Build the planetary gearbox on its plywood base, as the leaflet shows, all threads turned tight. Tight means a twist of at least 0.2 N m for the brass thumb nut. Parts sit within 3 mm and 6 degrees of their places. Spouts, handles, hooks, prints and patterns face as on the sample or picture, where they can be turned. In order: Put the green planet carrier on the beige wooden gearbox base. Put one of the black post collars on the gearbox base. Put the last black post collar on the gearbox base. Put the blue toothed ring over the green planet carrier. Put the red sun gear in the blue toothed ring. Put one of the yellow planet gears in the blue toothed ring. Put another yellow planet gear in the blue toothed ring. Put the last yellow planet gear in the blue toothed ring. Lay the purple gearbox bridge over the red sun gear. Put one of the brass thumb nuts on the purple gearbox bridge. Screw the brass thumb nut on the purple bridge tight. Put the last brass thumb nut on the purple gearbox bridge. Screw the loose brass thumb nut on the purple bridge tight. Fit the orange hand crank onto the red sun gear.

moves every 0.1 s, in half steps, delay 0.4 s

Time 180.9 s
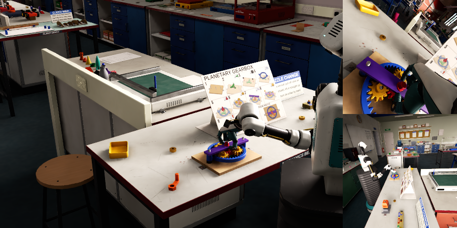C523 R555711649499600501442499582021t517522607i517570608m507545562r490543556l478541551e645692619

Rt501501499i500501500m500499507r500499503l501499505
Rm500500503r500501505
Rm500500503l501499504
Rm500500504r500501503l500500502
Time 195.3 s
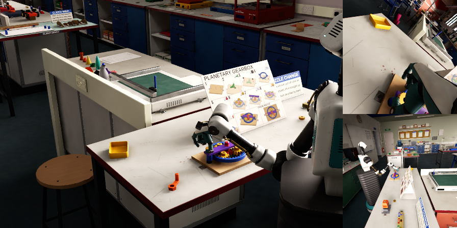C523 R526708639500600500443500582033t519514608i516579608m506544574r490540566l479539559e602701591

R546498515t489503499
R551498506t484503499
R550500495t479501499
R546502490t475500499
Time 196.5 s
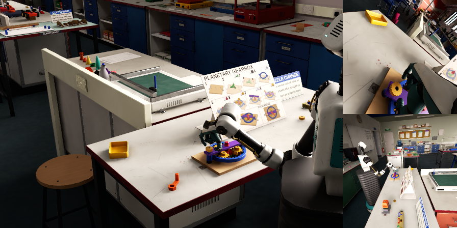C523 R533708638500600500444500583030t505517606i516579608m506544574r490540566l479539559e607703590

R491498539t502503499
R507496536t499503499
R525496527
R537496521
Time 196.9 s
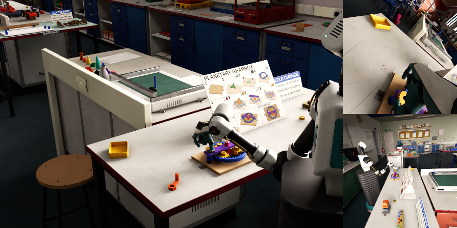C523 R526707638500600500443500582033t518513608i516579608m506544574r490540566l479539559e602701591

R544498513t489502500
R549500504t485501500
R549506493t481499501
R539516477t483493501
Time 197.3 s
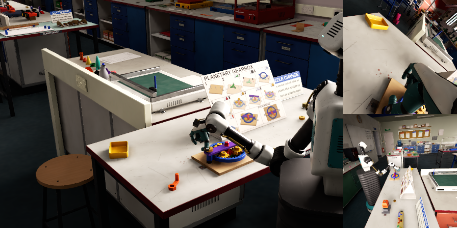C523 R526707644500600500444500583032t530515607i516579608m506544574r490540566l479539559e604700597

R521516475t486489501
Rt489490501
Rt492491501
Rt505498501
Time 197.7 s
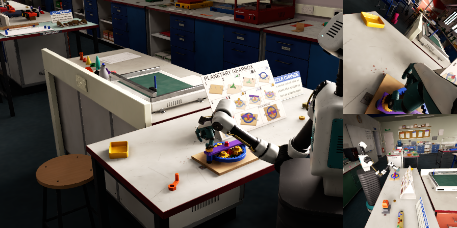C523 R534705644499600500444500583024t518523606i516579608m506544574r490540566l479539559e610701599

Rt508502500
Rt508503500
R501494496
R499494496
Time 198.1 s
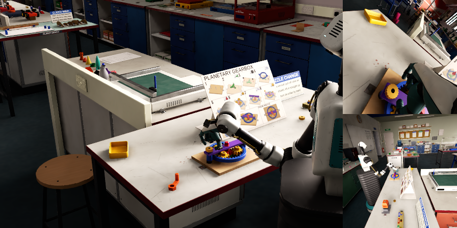C523 R535708642500600500443501582034t507512607i516579608m506544574r490540566l479539559e612702597

hold
hold
hold
R495496484t502500500
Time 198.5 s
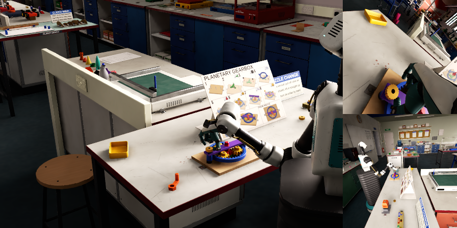C523 R535708642500600500443500582032t515515607i516579608m506544574r490540566l479539559e612702596

R489496471
R479496468
R470496475t503500500
R465496493
R466496508
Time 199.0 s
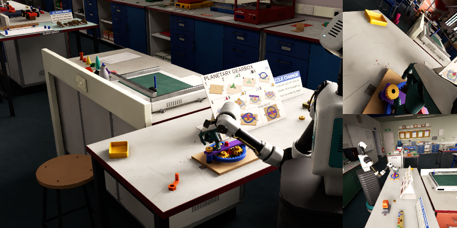C523 R534708639500600500443500582032t514515608i516579608m506544574r490540566l479539559e610703593

R473498518
R483498526t500502499
R496496532t499502499
R508496532t497502499
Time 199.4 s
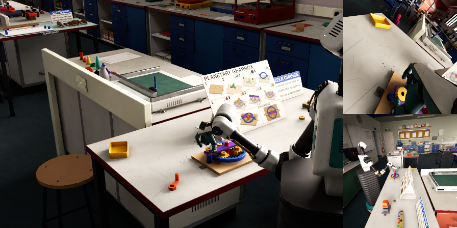C523 R528707637500600500443500582033t518514608i516579608m506544574r490540566l479539559e603702589

R522496528
R535500522
R545506511t491500500
R546510494t491496501
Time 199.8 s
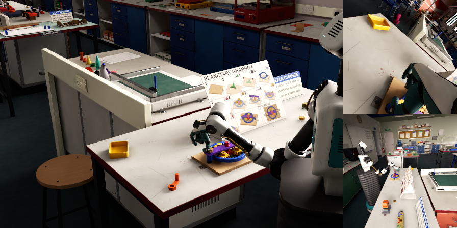C523 R525707642500600500443500582033t524514607i516579608m506544574r490540566l479539559e602700595

R537510476t491494501
R522508465t493494501
R505500460t497496500
R494498462t503499500
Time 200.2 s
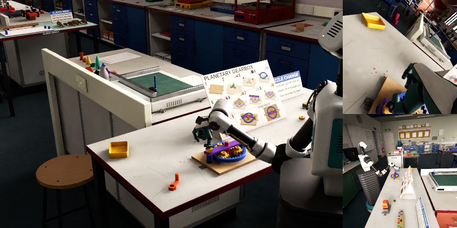C523 R532706646500600499444500583027t517520606i516579608m506544574r490540566l479539559e609700600

R482498471t505501500
R473498480
R468496494
R466496506t502501500
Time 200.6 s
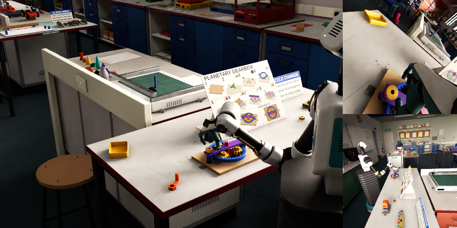C523 R534707639500600500443500582033t511514607i516579608m506544574r490540566l479539559e609703593

R470496520
R480498529
R495496534t499502499
R510496535t497502499
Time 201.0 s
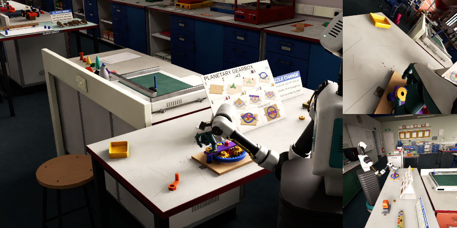C523 R529707636500600500443500582033t516514608i516579608m506544574r490540566l479539559e603702589

R524496529t494502499
R534500524t493502500
R545504511t492500500
R546510496t491498500
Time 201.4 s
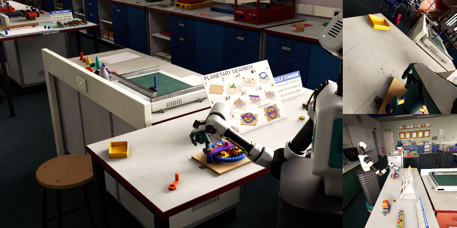C523 R525707642500600500443500582033t522514608i516579608m506544574r490540566l479539559e602700594

R538510481t489496501
R528510471t488492501
R516510476t491489502
R509510486t495487502
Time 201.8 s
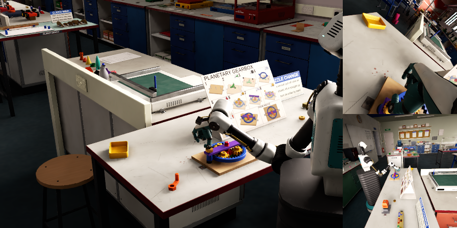C523 R531706645499600500444500583024t521523606i516579608m506544574r490540566l479539559e608700599

Rt496483502
Rt498481502
Rt498480501
R509510492t499483500
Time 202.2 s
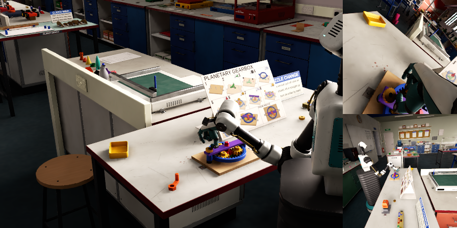C523 R534706642499600500443500582021t512525606i516579608m506544574r490540566l479539559e610702597

R504500495t503492499
R503484499t506506499
R504488499t505509499
R509494497t503507499
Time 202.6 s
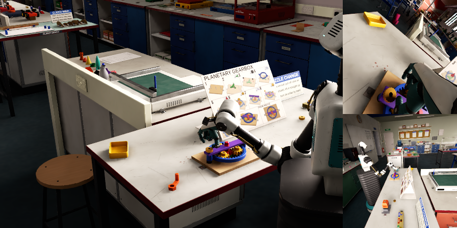C523 R535707641500600499443501582040t510507608i516579608m506544574r490540566l479539559e611702597

R513500487
R511502480
R499504470
R490502472
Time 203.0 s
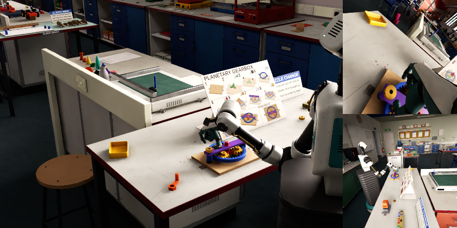C523 R535705642500600500443500582034t515513608i516579608m506544574r490540566l479539559e611702597

R492502480
hold
hold
hold
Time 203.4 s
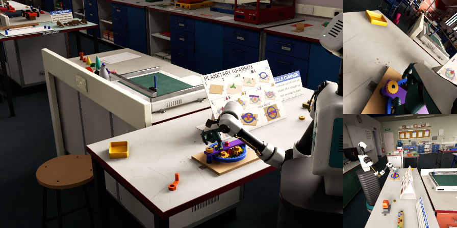C523 R536707637500600500443500582032t516515607i516579608m506544574r490540566l479539559e611704591

hold
hold
R499498497
hold
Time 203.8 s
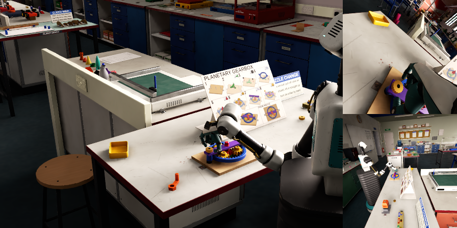C523 R536707636500600500443500582032t516515607i516579608m506544574r490540566l479539559e610704591

hold
hold
R499496496500486500500t501505499i501495500
R497496495500472500500t500503500i500497500
R497498495500466500500t500503499i500496500
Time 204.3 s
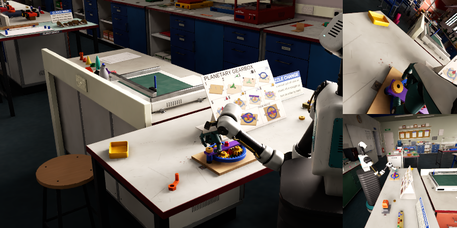C523 R536707636500600500443500582032t516515607i516579608m506544574r490540566l479539559e610704591

R499498496500468500500t500502499i500497499
R497498495500468500500t501506498i501494498m500500498r500500498l500500498
R497496495500466500500t500501500i500499500m500500501r499500500l500499500
R497496495500466500500i500502500m500500501r500500501
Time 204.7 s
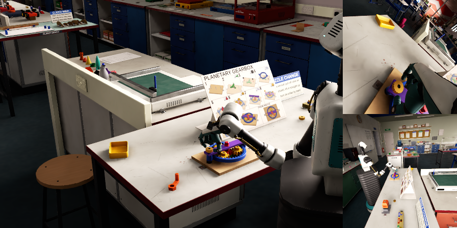C523 R535707636500600500431500572027t516518607i516576608m506544574r490540566l479539559e614703595

R497496495500466500500r500500501l500500501
R496496494499466502500
R497498495499468502500
R499498496500480500500
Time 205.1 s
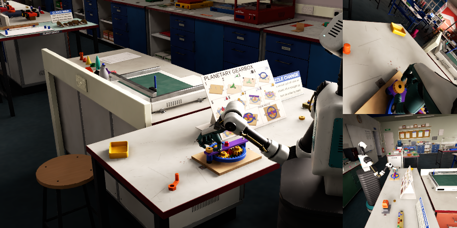C523 R535707635501600500414501551024t516520606i517574607m506544574r490540566l479539559e619702602

hold
hold
R499496497
hold
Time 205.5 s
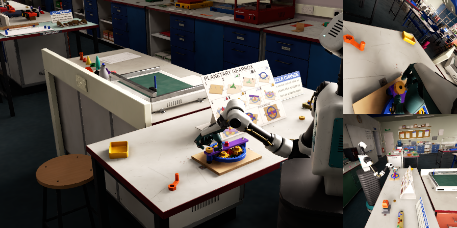C523 R534707635500600500406500535025t516520607i517575607m506544574r490540566l479539559e624699610

hold
R498498499
R498498499
hold
hold
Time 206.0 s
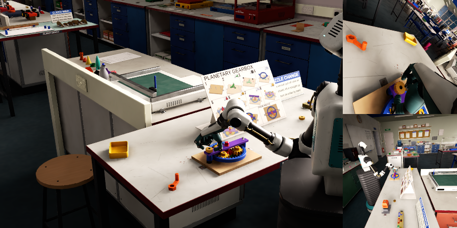C523 R534707635500600500406500534025t516520607i517575607m506544574r490540566l479539559e623699610

Rt501504500i500496501
hold
Ri500495501
Ri501495500
Rt500498500i501495500
